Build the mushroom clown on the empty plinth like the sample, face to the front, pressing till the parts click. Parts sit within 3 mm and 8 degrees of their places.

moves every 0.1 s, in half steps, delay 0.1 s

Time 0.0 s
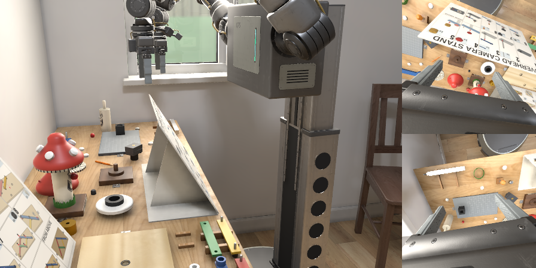C517 R454553648500600500529500404110e492462692 L456545534500600500529500404110e503441499

hold
B500500497
B500500489
B500500478
R502500502 B500500467
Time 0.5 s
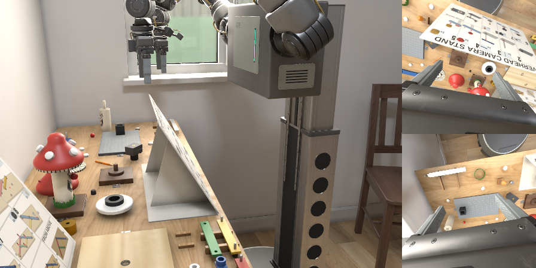C517 R455553649500600500528500404110e494462693 L456545535500600500527500404110e502441500

B500500456
R502500504 L502500504 B500500447
B500500440
R502500500 B500500433
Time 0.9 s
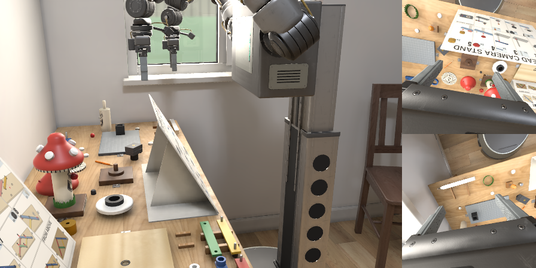C517 R467553663500600500515500401110e511463701 L453545549500600500515500401110e495441508

L500498500 B500500428
R502500500 B500500424
B500500421
L502500500 B500500420
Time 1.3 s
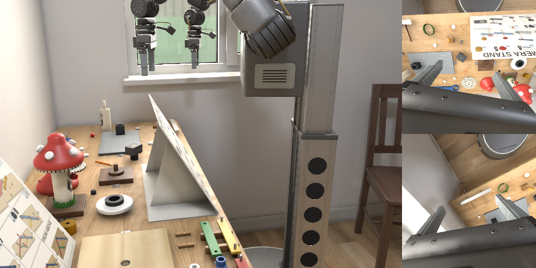C517 R495553684500600500491500400110e542463710 L453545577500600500491500400110e485441525

B500500422
B500500425
B500500428
R500498498 B500500434
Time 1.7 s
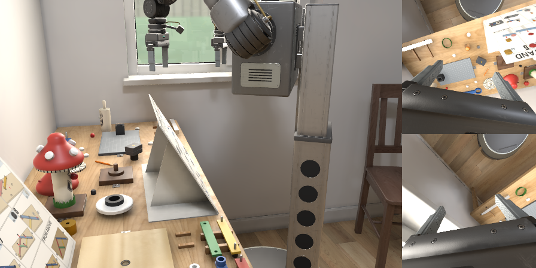C517 R525553697500600500468500405110e578463712 L460545604500600500468500405110e478441545

B500500441
B500500449
B500500459
R496500498 B500500468
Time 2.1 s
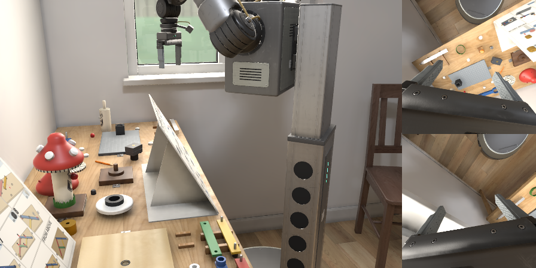C517 R547553702500600500453500412110e605463707 L468545620500600500453500412110e477441562

B500500479
L496500498 B500500490
R496498498 L496500496
hold
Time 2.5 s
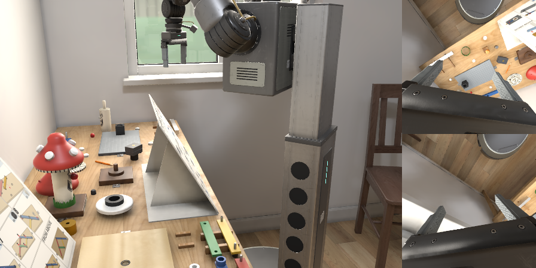C517 R556553703500600500447500415110e615463704 L472545626500600500447500415110e477441568

hold
hold
R502500502
hold
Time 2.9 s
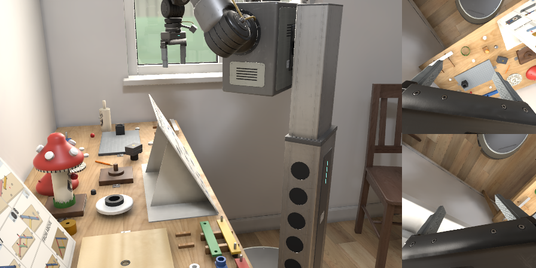C517 R556553703500600500447500415110e614462704 L471545626500600500447500415110e477441568

hold
hold
L500502498
R500510500e500510500 L500510500e500510500
R500524500e500526500 L500524500e500524500
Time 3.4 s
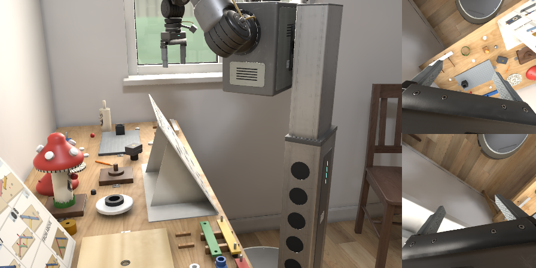C517 R556553703500600500447500415110e614462704 L472545626500600500447500415110e477441568

R500540500e500538500 L500538500e500538500
R500550500e498546502 L500550500e498546502
R500552500e498548504 L500552500e498548504
R500546500e500546502 L500548500e498544502
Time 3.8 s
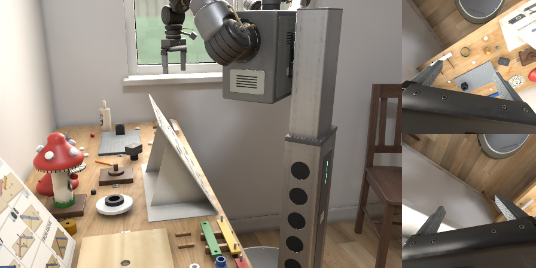C517 R556561703500600500447500415110e614470704 L472553626500600500447500415110e476449568

R500540500e500542500 L500542500e500542500
R500540498e500540500 L500540498e500542500
R500538498e500540500 L500538498e500540498
R500538500e500538498 L500538500e500538498
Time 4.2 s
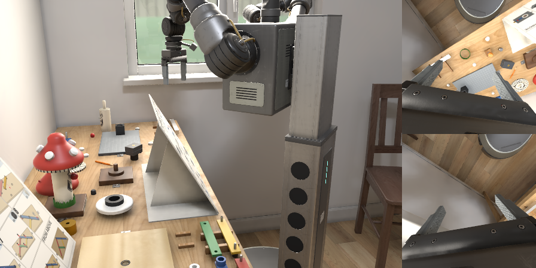C517 R556571703500600500447500415110e614480705 L472563626500600500447500415110e476458568

R500540500e500540500 L500540500e500540500
R500538500e500540500 L500538500e502540500
R500528500e502536496 L500528500e504534496
R500514500e502520494 L500514500e504522494
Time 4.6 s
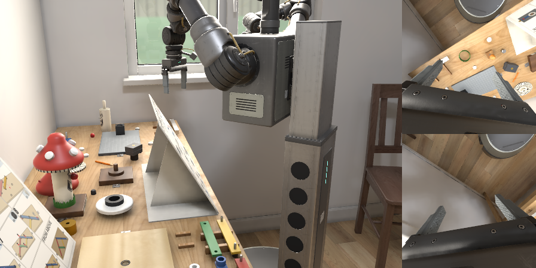C517 R556579703500600500447500415110e614488705 L472570626500600500447500415110e476467568

L500504498
hold
hold
hold
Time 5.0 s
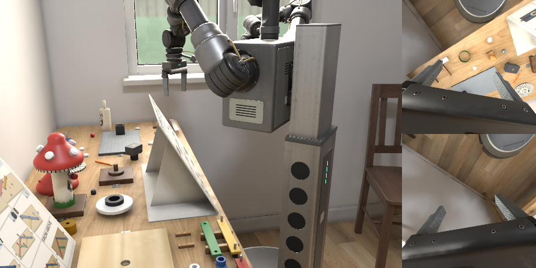C517 R556581703500600500447500415110e614491704 L472573626500600500447500415110e477470568

L498512500500494500496
L494526500500484500484e478520509
L488550501500468500500e459540516
L482572505500454500476e439564521
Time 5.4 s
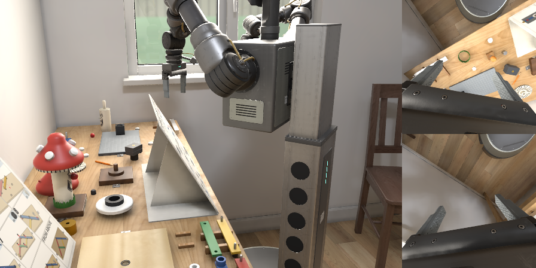C517 R556581703500600500447500415110e614491704 L471575626500600500450500413109e475472568

L478588509500436500500e427588527
L477596513500422500496e433596529
L479596517500420500500e443602529
L481590521500422502500e457598528
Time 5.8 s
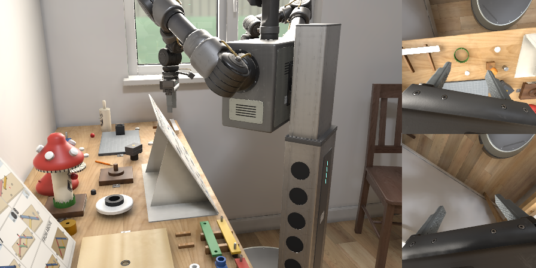C517 R556581703500600500447500415110e614491704 L467594628500600499496499400076e461489574

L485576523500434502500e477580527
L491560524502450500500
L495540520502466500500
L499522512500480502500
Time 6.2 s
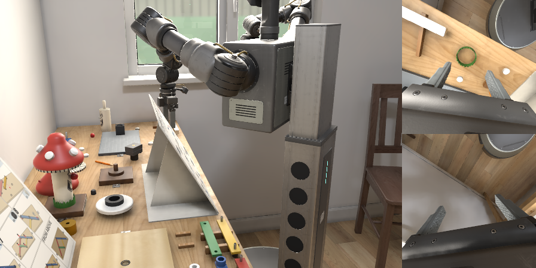C517 R556581703500600500447500415110e614491704 L463611633501600500544499410076e455507580

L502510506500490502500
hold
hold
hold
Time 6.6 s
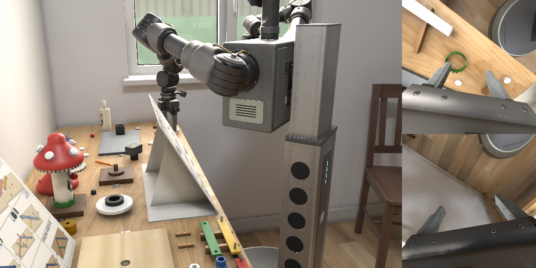C517 R556581703500600500447500415110e614491704 L463614635500600500553500415076e455510582

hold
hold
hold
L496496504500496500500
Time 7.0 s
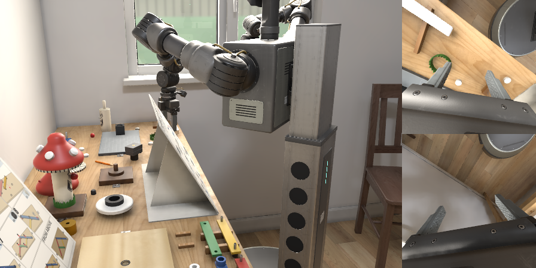C517 R556581703500600500447500415110e614491704 L463614635500600500553500415076e455510582

L487492511500490500500
L475496523500478500500
L462502532500466500500e496536510
L456510532500464500500
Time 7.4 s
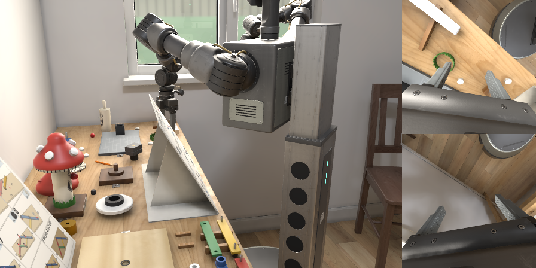C517 R556581703500600500447500415110e614491704 L461613636500600500557500418076e456511583

L457514526500466500500
L471516517502476500500
L486516507502488500500
L494522502500496500500
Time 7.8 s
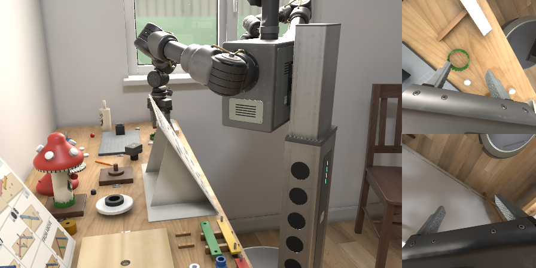C517 R556582703500600500447500415110e614491704 L452615643501600500577500436076e455519586

L498530502
L500540502
L500544500e492544502
L500536498
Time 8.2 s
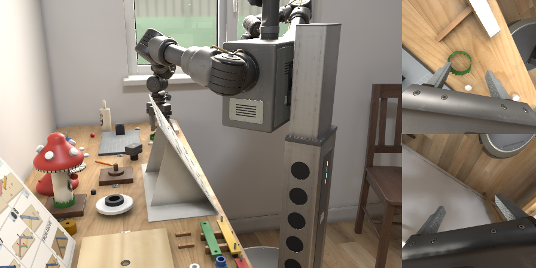C517 R556581703500600500447500415110e614491704 L452622643501600500578499438076e456524587

L500526498500500502460
L500514500500500502460
L500502500500500500460
L500498500500500500460
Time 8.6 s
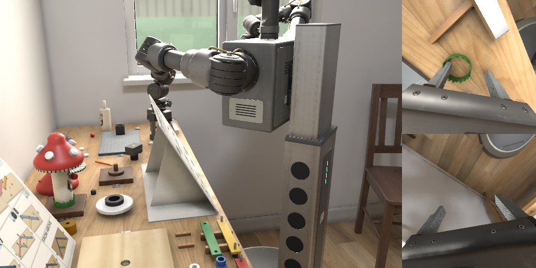C517 R556581703500600500447500415110e614491704 L452628643500600500578500438066e455530588

L500500500500500500460
L500500500500500500463
hold
hold
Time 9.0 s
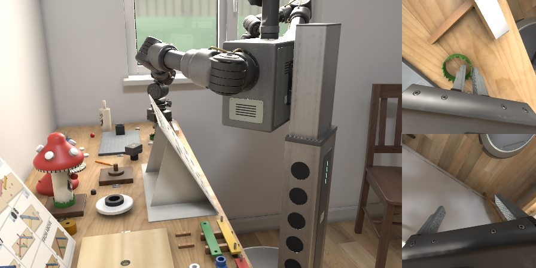C517 R556581703500600500447500415110e614491704 L452628643500600500578500438008e455530588

hold
hold
L500500498500500500540
L500500498500500500540
L500500500500500500540
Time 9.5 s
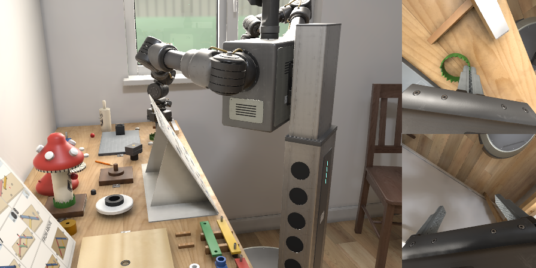C517 R556581703500600500447500415110e614491704 L452628643500600500578500438003e455530588

L500500500500500500540
L500500500500500500540
L500500500500500500534
hold
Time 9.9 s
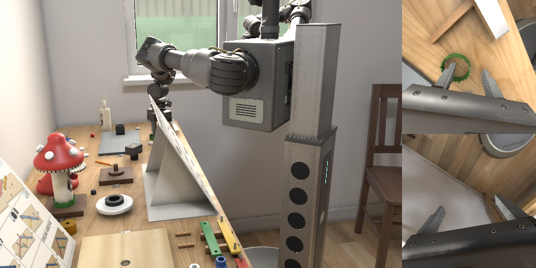C517 R556581703500600500447500415110e614491704 L452628643500600500578500438064e455530588

hold
L500492498
L500478500
L500460500
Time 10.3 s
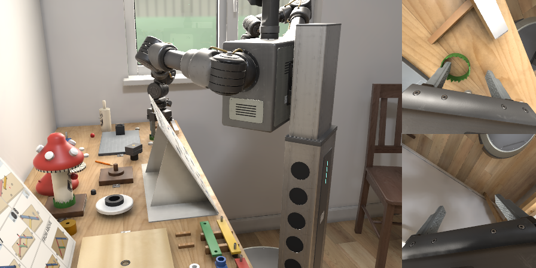C517 R556582703500600500447500415110e614491704 L452627643500600500578500438076e455530588

L500444498
L500442498
L500456500
L500476500
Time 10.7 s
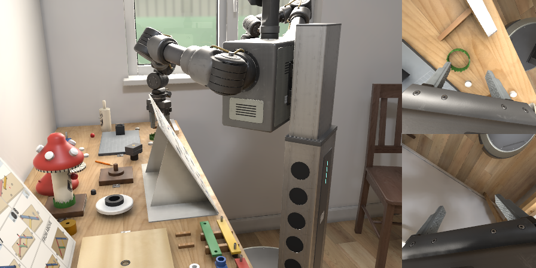C517 R556581703500600500447500415110e614491704 L452615643500600500578500438076e455522586

L500492500
L500498500
hold
hold
L492506508
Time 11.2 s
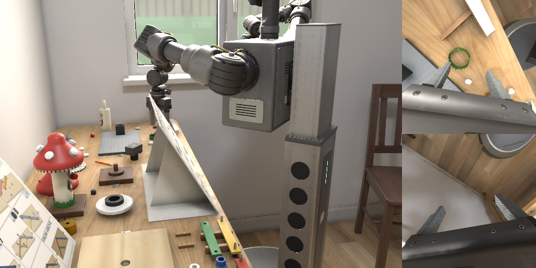C517 R556581703500600500447500415110e614491704 L452614643500600500578500438076e455520586

L481514513
L477528519
L475542519
L483550513502500500500
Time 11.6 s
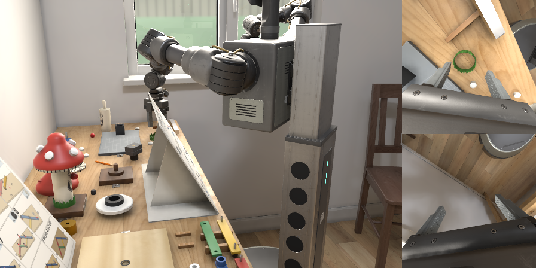C517 R556581703500600500447500415110e614491704 L448618646500600500578500438076e457523588

L494548506e502548506
L500536500e496538502
L500522498
L498510500
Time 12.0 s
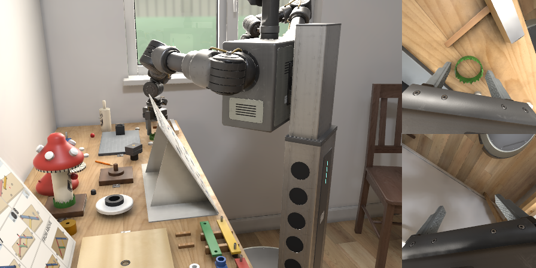C517 R556581703500600500447500415110e614491704 L446627648500600500578500438076e459533591

hold
hold
L500498498500500500460
L500498498500500500460
L500500500500500500460
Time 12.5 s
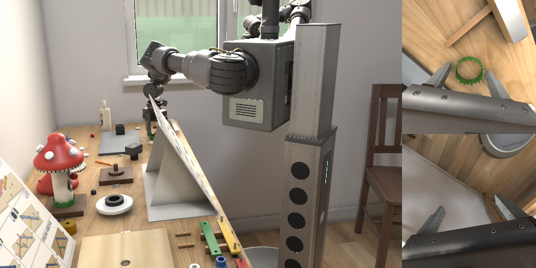C517 R556582703500600500447500415110e614491704 L446628648500600500578500438076e458534591

L500500500500500500460
L500500500500500500490
L500500500500500500490
L500500500500500500490
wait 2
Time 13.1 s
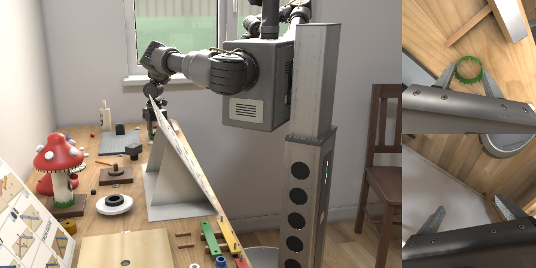C517 R556581703500600500447500415110e614491704 L446628648500600500578500438058e459534591

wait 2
L500486498
L498472496
L491458486
L479452469500498500500
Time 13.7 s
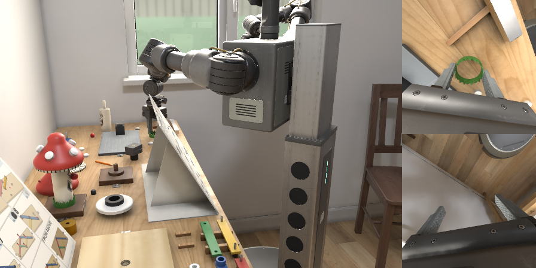C517 R556582703500600500447500415110e614491704 L446625647500600500578500438058e458532590

L463450442
L452450416498498498500
L451454400498498498500
L453460394500496500500
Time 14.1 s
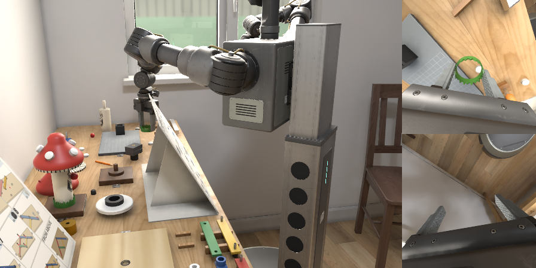C517 R556582703500600500447500415110e614491704 L438613633500600500579500439058e447522578

L459468392500496500500
L463474386
L468478382498496498500
L472480383
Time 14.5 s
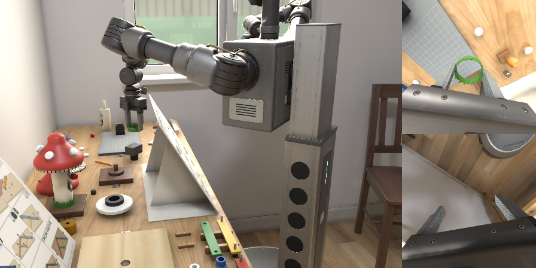C517 R556582703500600500447500415110e614491704 L429606609500600501580500441058e434513555

L476484381500496500500
L480488381500496500500
L486494379
L490498379498498500500
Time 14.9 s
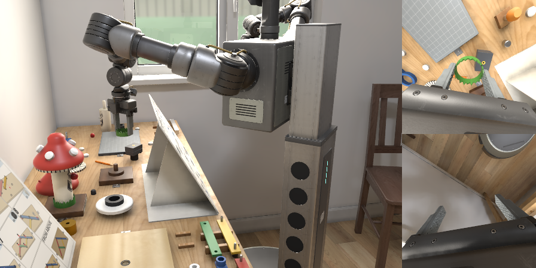C517 R556581703500600500447500415110e614491704 L424603583500600501582500443058e428510529

L494504378498496500500e501498386
L500510378e507504386
L506520382e511516388
L509532388500498500500e515526395
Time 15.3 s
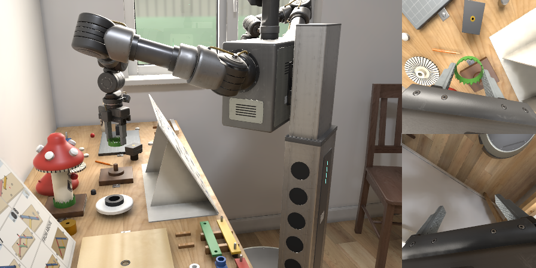C517 R556581703500600500447500415110e614491704 L423605557500600500583500444058e428510504

L510544410
L509550436
L508542466
L505530486
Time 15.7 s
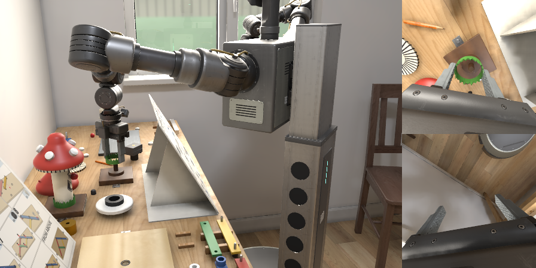C517 R556581703500600500447500415110e614491704 L425614540500600501584500445058e430517486

L500516496e498516498
L500504500e498512500
hold
hold
